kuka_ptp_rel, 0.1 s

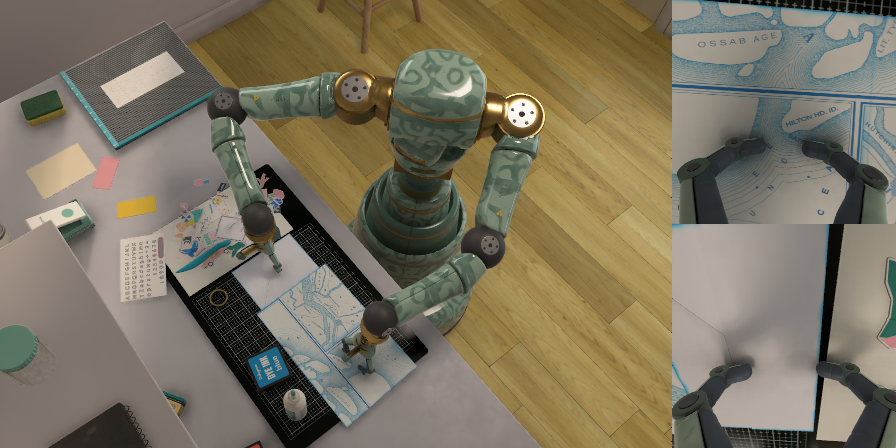R joints 78 82 -89 115 -99 70 -16, 340 -312 4, 4 6 -100, -64 -76 -7, 44, tips 0 -28 85, 0 27 84. L joints 80 -1 -78 51 64 -67 101, 539 -80 4, 26 -23 -94, -64 -77 1, 24, tips 0 18 83, 0 -17 83. Torso joints 250. Camera 963 -39 1364, -48 -9 -87, -19 98 0

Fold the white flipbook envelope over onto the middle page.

R: PTP_REL {A1 0.03, A2 -0.61, A3 0.08, A4 -0.21, A5 -0.09, A6 0.18, A7 0.40}
R: GRIP(44.3)
L: PTP_REL {A1 0.01, A2 -0.08, A3 -0.01, A4 0.04, A5 -0.04, A6 -0.05, A7 0.12}
L: GRIP(28.0)
